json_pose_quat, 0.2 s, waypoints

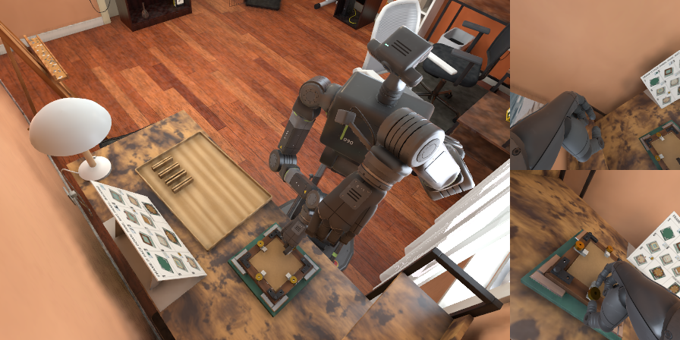R 392 -23 56, 0 0 -100, 98 -20 0, 17, tips 17 24 106, 18 69 108, 6 44 67, -10 41 58, -21 39 53. L 581 36 621, 0 0 -100, -97 25 0, 6, tips 17 -32 106, 18 -62 108, 6 -43 74, -10 -41 66, -22 -39 59. Base. Camera 893 35 1145, -53 -27 -81, -56 82 8
{"right": {"position": [0.392, -0.023, 0.056], "rotation": [0.001, -0.775, -0.632, -0.003], "gripper": 0.017, "thumb": [0.017, 0.024, 0.106], "index": [0.018, 0.069, 0.108], "middle": [0.006, 0.044, 0.067], "ring": [-0.010, 0.041, 0.058], "little": [-0.021, 0.039, 0.053]}, "left": {"position": [0.581, 0.036, 0.621], "rotation": [0.001, -0.613, 0.790, 0.001], "gripper": 0.006, "thumb": [0.017, -0.032, 0.106], "index": [0.018, -0.062, 0.108], "middle": [0.006, -0.043, 0.074], "ring": [-0.010, -0.041, 0.066], "little": [-0.022, -0.039, 0.059]}, "base": [0.000, 0.000, 0.000]}

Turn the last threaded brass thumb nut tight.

{"right": {"position": [0.393, -0.024, 0.056], "rotation": [0.001, -0.741, -0.672, -0.002], "gripper": 0.018, "index": [0.017, 0.070, 0.108], "middle": [0.006, 0.044, 0.073], "ring": [-0.010, 0.040, 0.063], "little": [-0.021, 0.039, 0.056]}, "left": {"position": [0.581, 0.036, 0.620], "thumb": [0.017, -0.032, 0.107], "index": [0.017, -0.062, 0.108], "little": [-0.021, -0.039, 0.059]}}
